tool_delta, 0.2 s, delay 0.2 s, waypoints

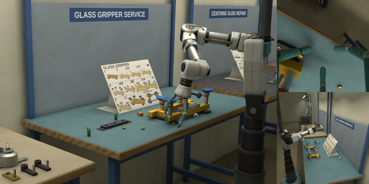R 199 589 2002, -20 98 4, -64 -10 -76, 61, tips 0 -37 200, 32 18 200, -32 18 200. Base. Camera 618, 0 21 98, 100 -2 0

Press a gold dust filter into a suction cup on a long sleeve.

R472492506500500501499t500500500i500500500m500500500 B500500500
